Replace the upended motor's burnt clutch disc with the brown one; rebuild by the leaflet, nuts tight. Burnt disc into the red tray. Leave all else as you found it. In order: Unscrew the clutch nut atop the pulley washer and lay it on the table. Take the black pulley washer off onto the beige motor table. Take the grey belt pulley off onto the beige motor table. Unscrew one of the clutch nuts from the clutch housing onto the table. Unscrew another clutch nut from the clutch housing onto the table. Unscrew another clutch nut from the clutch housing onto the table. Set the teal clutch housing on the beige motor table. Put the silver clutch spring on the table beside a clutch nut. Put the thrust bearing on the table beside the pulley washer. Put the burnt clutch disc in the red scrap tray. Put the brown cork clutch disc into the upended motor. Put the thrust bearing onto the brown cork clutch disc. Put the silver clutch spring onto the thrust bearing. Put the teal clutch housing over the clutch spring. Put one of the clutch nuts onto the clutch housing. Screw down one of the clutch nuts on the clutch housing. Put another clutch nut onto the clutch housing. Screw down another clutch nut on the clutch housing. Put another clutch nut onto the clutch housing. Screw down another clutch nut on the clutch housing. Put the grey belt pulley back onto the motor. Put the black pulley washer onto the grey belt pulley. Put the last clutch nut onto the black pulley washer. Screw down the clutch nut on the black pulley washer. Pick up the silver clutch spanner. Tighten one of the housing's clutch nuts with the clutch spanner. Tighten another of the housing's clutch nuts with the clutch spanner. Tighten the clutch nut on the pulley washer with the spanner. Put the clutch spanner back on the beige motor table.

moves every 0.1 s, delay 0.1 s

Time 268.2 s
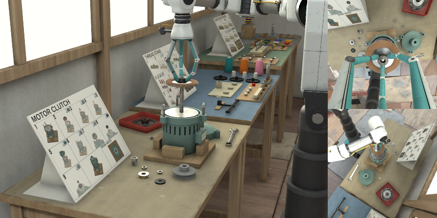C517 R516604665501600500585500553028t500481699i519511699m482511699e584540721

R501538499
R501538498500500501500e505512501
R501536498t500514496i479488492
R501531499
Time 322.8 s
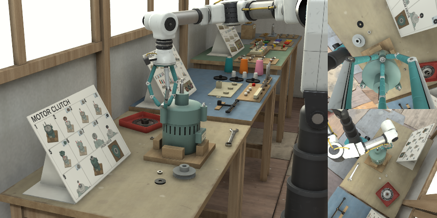C517 R500623652501600500470500595027t500480699i517510699m483510700e567545710

R501500499500437500500
R501499499500437500500
R501499498500436500500
R500499498500440500500
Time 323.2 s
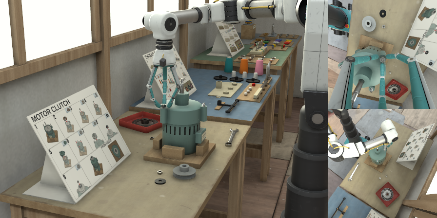C517 R500623652500600500411500546027t500480699i517510699m483510700e567544710

R500499499500458500500
R501499499500479500500
R501499499
hold
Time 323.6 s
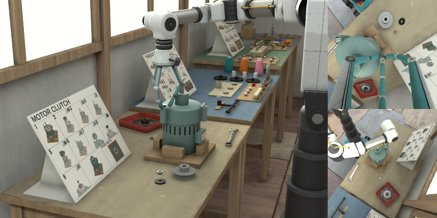C517 R500623652500600500400500492027t500480699i517510699m483510700e567543710

hold
R501499499500502500500t500502500i497499500m503498500
R501499499500506500500t500504500i496498500m505497500
R501499499500515500500t500504500i496498500m505497500
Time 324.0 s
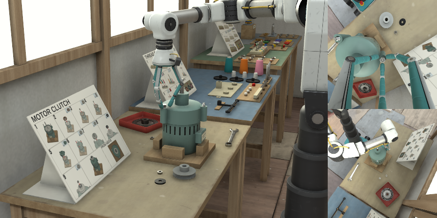C517 R500623652500600500400500492024t500481699i516509699m484509700e567544710

R500500499500526500500t500504500i496497500m505497500
R500500499500540500500t500504500i496497500m505497500
R500500498500552500500t500504500i495498500m501499499
R501499498500560500500t500501500i500501499
